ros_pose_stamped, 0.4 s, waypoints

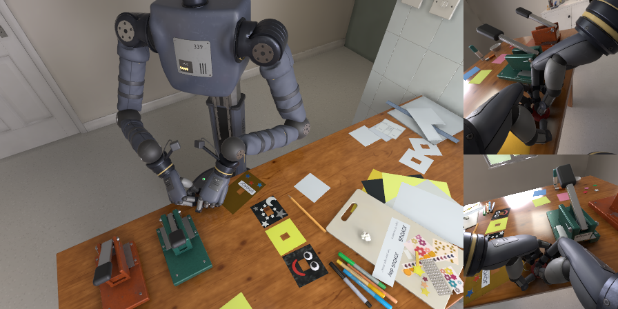R 412 105 25, -36 59 -72, 92 34 -18, 0, tips 15 41 124, 17 52 125, 7 44 68, -10 41 60, -21 40 55. L 411 110 -4, -3 -30 -95, -100 6 2, 22, tips 18 -21 107, 17 -72 107, 7 -45 63, -10 -43 56, -22 -41 51. Camera 819 392 766, -61 -25 -75, -32 95 -6
right_pose: {position: {x: 0.4115, y: 0.1053, z: 0.0252}, orientation: {x: -0.556, y: -0.743, z: -0.140, w: 0.347}}
right_gripper: {position: 0.0000}
right_thumb: {thumb_x: 0.0149, thumb_y: 0.0405, thumb_z: 0.1243}
right_index: {index_x: 0.0166, index_y: 0.0518, index_z: 0.1254}
right_middle: {middle_x: 0.0066, middle_y: 0.0439, middle_z: 0.0685}
right_ring: {ring_x: -0.0101, ring_y: 0.0412, ring_z: 0.0605}
right_little: {little_x: -0.0214, little_y: 0.0401, little_z: 0.0549}
left_pose: {position: {x: 0.4109, y: 0.1098, z: -0.0041}, orientation: {x: 0.679, y: -0.717, z: 0.100, w: 0.117}}
left_gripper: {position: 0.0220}
left_thumb: {thumb_x: 0.0176, thumb_y: -0.0214, thumb_z: 0.1065}
left_index: {index_x: 0.0170, index_y: -0.0719, index_z: 0.1071}
left_middle: {middle_x: 0.0065, middle_y: -0.0449, middle_z: 0.0627}
left_ring: {ring_x: -0.0100, ring_y: -0.0431, ring_z: 0.0557}
left_little: {little_x: -0.0218, little_y: -0.0415, little_z: 0.0511}

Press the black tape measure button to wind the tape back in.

right_pose: {position: {x: 0.4132, y: 0.1007, z: 0.0277}, orientation: {x: -0.557, y: -0.742, z: -0.139, w: 0.346}}
right_thumb: {thumb_x: 0.0154, thumb_y: 0.0452, thumb_z: 0.1229}
right_index: {index_x: 0.0175, index_y: 0.0499, index_z: 0.1244}
right_middle: {middle_x: 0.0066, middle_y: 0.0439, middle_z: 0.0687}
right_ring: {ring_x: -0.0103, ring_y: 0.0409, ring_z: 0.0604}
right_little: {little_x: -0.0210, little_y: 0.0401, little_z: 0.0549}
left_pose: {position: {x: 0.4110, y: 0.1099, z: -0.0045}, orientation: {x: 0.679, y: -0.717, z: 0.100, w: 0.118}}
left_gripper: {position: 0.0070}
left_thumb: {thumb_x: 0.0182, thumb_y: -0.0336, thumb_z: 0.1031}
left_index: {index_x: 0.0188, index_y: -0.0598, index_z: 0.1028}
left_middle: {middle_x: 0.0065, middle_y: -0.0449, middle_z: 0.0626}
left_ring: {ring_x: -0.0102, ring_y: -0.0429, ring_z: 0.0556}
left_little: {little_x: -0.0212, little_y: -0.0407, little_z: 0.0519}
